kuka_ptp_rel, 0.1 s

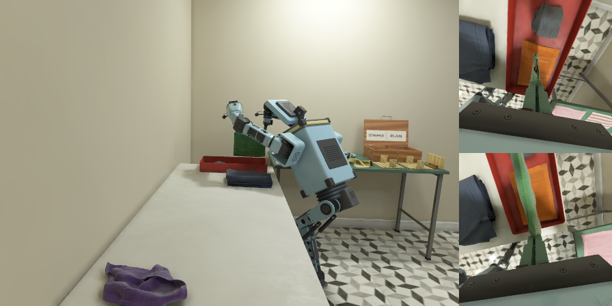R joints 143 6 -69 91 -75 106 47, 430 43 284, 11 10 -99, 68 -73 0, 3. L joints 149 24 -90 61 -65 111 -94, 581 183 284, -12 -9 -99, 69 -72 -1, 3. Torso joints 310. Base. Camera -1165 1948 597, 71 -68 -19, -69 -72 3

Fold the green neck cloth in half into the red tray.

R: PTP_REL {A1 0.05, A2 -0.05, A3 0.01, A4 0.02, A5 0.02, A6 0.01, A7 0.08}
R: GRIP(0.8)
L: PTP_REL {A1 0.03, A2 0.12, A3 0.03, A4 0.19, A5 0.03, A6 -0.01, A7 0.08}
L: GRIP(0.0)
SET_base({forward 0.6, left -1.3, turn_left -0.08})
